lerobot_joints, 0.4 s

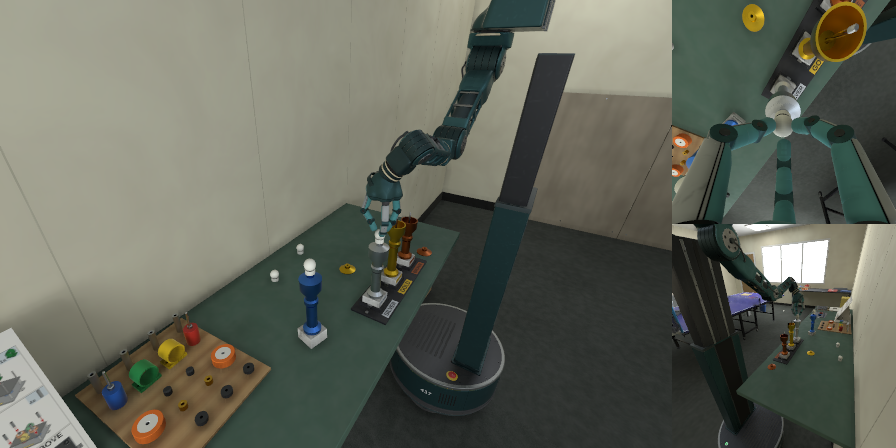R joints -89 47 59 -40 -99 -104, 161 539 275, -1 0 -100, -100 -6 1, 23, tips 0 -20 152, 17 10 152, -17 10 153. Torso joints 839. Base. Camera -158 1252 697, 48 -74 -47, -83 -55 1
{"j1.pos": -88.7, "j2.pos": 47.3, "j3.pos": 58.8, "j4.pos": -40.2, "j5.pos": -99.4, "j6.pos": -103.9, "grip.pos": 15, "thumb_x.pos": 0.0, "thumb_y.pos": -20.1, "thumb_z.pos": 152.3, "index_x.pos": 16.6, "index_y.pos": 9.6, "index_z.pos": 152.4, "middle_x.pos": -17.2, "middle_y.pos": 9.9, "middle_z.pos": 153.0, "t1.pos": 838.7, "forward.pos": 0.0, "left.pos": 0.0, "turn_left.pos": 0.0}

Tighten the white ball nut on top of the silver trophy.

{"j1.pos": -84.9, "j2.pos": 36.6, "j3.pos": 80.0, "j4.pos": -18.4, "j5.pos": -80.7, "j6.pos": -154.1, "grip.pos": 16, "thumb_x.pos": 0.0, "thumb_y.pos": -19.9, "thumb_z.pos": 151.9, "index_x.pos": 16.5, "index_y.pos": 10.1, "index_z.pos": 152.6, "middle_x.pos": -17.7, "middle_y.pos": 10.0, "middle_z.pos": 152.3, "t1.pos": 838.7, "forward.pos": -0.2, "left.pos": 0.0, "turn_left.pos": 0.0}
